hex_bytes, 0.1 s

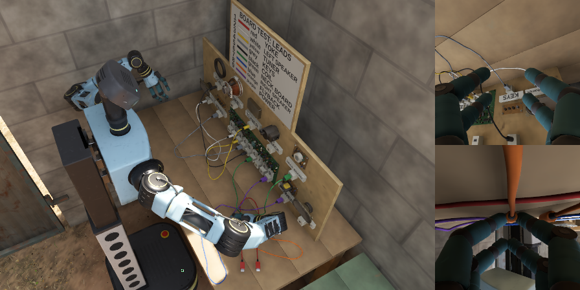R 40 1291 702, -82 53 20, -24 -1 -97, 9, tips 18 -8 131, 19 17 131, -19 6 130, -19 -6 130. L -261 1120 1325, 47 88 -2, 3 0 100, 40, tips 18 28 131, 19 -28 131, -19 -28 131, -19 28 131. Base. Camera 1318, 0 75 66, 100 0 0

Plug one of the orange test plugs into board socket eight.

7ED8007F0800800800FFF800800800800800800800800800800800800800800800800800800A35800800800800800800800800800800800800800800800
